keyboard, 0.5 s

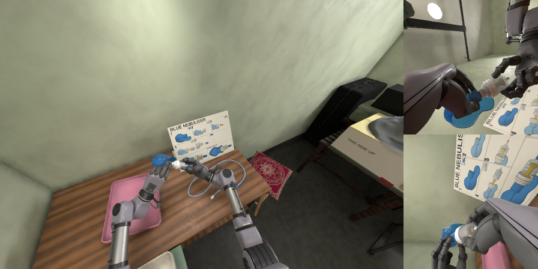R -99 597 386, -91 -37 -20, -33 31 89, 27, tips 15 26 124, 22 68 125, 5 67 125, -12 43 56, -28 40 51. L -169 564 366, 22 -2 98, -55 82 14, 22, tips 16 -27 124, 22 -64 126, 5 -63 124, -12 -43 56, -28 -40 51. Base. Head -13 44. Camera 787, 0 70 72, 100 0 0

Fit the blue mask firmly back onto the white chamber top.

R> a2 r2 s1 x15 L> d1 w1 x15
